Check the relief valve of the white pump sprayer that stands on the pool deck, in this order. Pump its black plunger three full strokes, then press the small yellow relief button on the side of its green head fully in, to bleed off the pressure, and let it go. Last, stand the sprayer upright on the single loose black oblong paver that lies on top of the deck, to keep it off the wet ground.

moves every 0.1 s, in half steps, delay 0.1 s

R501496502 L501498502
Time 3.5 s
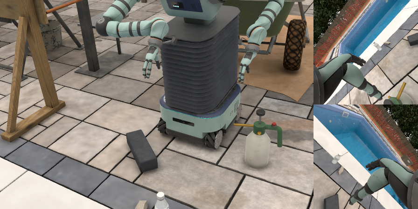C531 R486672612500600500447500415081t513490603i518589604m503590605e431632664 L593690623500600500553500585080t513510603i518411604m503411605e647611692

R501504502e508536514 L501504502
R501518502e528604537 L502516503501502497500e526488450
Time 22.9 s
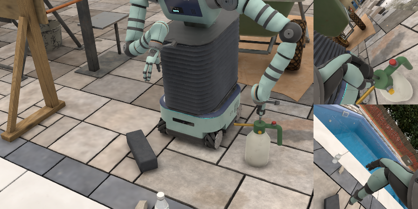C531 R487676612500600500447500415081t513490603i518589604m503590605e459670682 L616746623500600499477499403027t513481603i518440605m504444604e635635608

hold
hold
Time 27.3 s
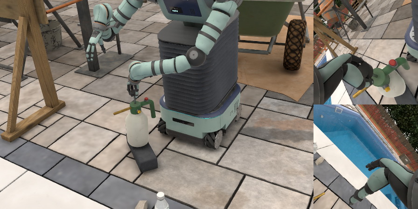C531 R422656634500600500447500415081t513490603i518589604m503590605e425656712 L458723650505600497559495419022t510479603i520441604m504447603e537659619

hold
hold
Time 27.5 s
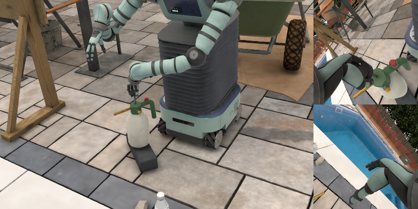C531 R422656634500600500447500415081t513490603i518589604m503590605e425656712 L458723650505600497559495419022t510479603i520441604m504447603e537659619

hold
hold
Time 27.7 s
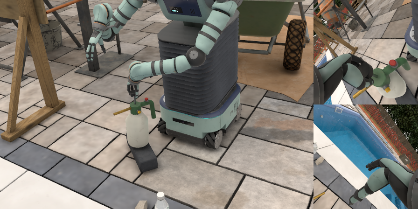C531 R422656634500600500447500415081t513490603i518589604m503590605e425656712 L458723650505600497559495419022t510479603i520441604m504447603e537659619

R504492502
R505490501
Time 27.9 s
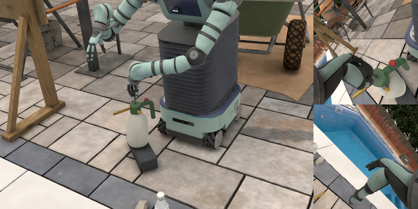C531 R422656634500600500447500415081t513490603i518589604m503590605e425656712 L458723650505600497559495419022t510479603i520441604m504447603e537659619

L501486502
hold
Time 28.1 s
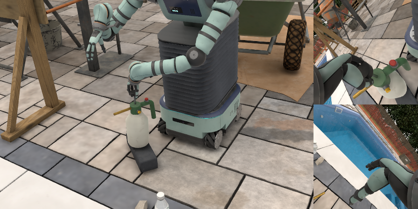C531 R423656634500600500447500415081t513490603i518589604m503590605e425656712 L458723650505600497559495419022t510479603i520441604m504447603e537659619

R504494502
hold
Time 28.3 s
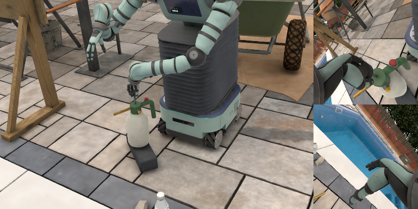C531 R423656634500600500447500415081t513490603i518589604m503590605e425656712 L458723650505600497559495419022t510479603i520441604m504447603e537659619

hold
L501494502500500500500
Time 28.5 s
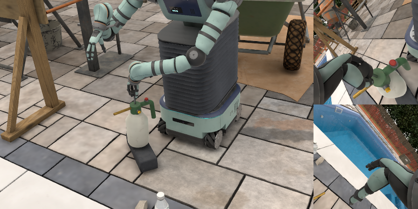C531 R423656634500600500447500415081t513490603i518589604m503590605e425656712 L458723650505600497559495419022t510479603i520441604m504447603e537659619

L501504502496500498500
L501508502
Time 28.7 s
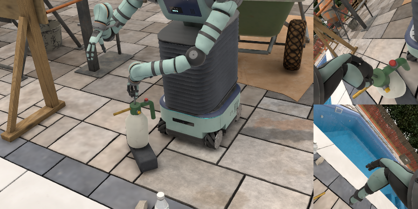C531 R423656634500600500447500415081t513490603i518589604m503590605e425656712 L458725651506600496559493419022t510479603i520441604m504447603e536659621

L503514501497500499500t505474490i497519494m500505498e489494504
L503510501t502489498i499507499m500502500e488492500
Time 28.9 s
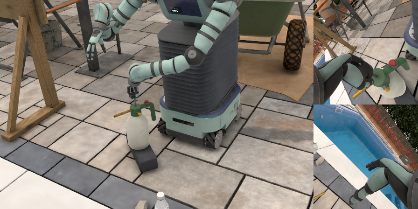C531 R423656634500600500447500415081t513490603i518589604m503590605e425656712 L458728651507600495559492419022t510479603i520441604m503447603e535659621

L503504501t500501500i500499500m500499500e490494499
Lt500501500i501498500
